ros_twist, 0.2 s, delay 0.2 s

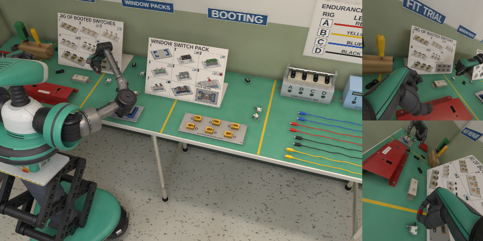R 592 -11 89, 1 -1 -100, 27 96 0, 2, tips 15 34 124, 16 58 126, 7 44 70, -9 40 61, -21 40 55. L 481 321 142, 0 -83 -56, -100 0 0, 41, tips 15 -8 124, 15 -85 126, 6 -43 74, -10 -40 66, -21 -39 60. Base. Camera -605 -1040 1338, 60 28 -75, 36 -93 -6

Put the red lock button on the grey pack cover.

right_twist: {linear: {x: -0.138, y: -0.181, z: 0.025}, angular: {x: 0.01, y: 0.00, z: 0.27}}
right_gripper: {position: 0.000}
right_thumb: {thumb_x: 0.000, thumb_y: 0.000, thumb_z: 0.000}
right_index: {index_x: 0.000, index_y: 0.000, index_z: 0.000}
right_middle: {middle_x: 0.000, middle_y: 0.000, middle_z: -0.009}
right_ring: {ring_x: -0.002, ring_y: 0.000, ring_z: -0.008}
right_little: {little_x: -0.002, little_y: -0.001, little_z: -0.005}
left_twist: {linear: {x: 0.000, y: 0.000, z: 0.000}, angular: {x: 0.00, y: 0.00, z: 0.00}}
left_gripper: {position: 0.041}
left_thumb: {thumb_x: 0.000, thumb_y: 0.000, thumb_z: 0.000}
left_index: {index_x: 0.000, index_y: 0.000, index_z: 0.000}
left_middle: {middle_x: 0.000, middle_y: 0.000, middle_z: 0.000}
left_ring: {ring_x: 0.000, ring_y: 0.000, ring_z: 0.000}
left_little: {little_x: 0.000, little_y: 0.000, little_z: 0.000}
cmd_vel: {linear: {x: 0.000, y: 0.000}, angular: {z: 0.00}}
